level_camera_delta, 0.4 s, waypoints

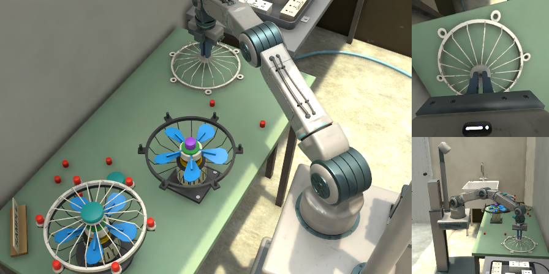R -4 1136 1306, 0 100 0, 81 0 -59, 9. Base. Camera 1199, 0 77 64, 100 0 0

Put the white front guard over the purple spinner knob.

R499474491500499500492 B500500500
